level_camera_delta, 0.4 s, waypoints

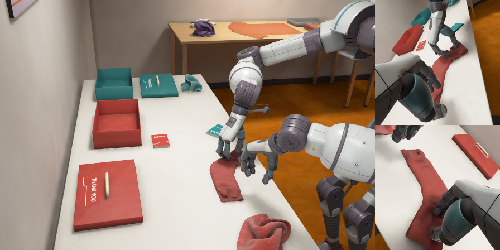R 202 757 1189, 17 98 14, -78 22 -59, 30, tips 21 33 153, 30 83 154, 6 83 154. L 252 692 955, -1 100 1, 63 1 -78, 41, tips 22 -27 153, 29 -89 155, 6 -89 154. Base. Camera 789, 1 47 88, 100 -2 0

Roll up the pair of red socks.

R518465512479500527505t501496500i500503500m500503500 L500500500500500500501t500500500i500500500m500500500 B500500500
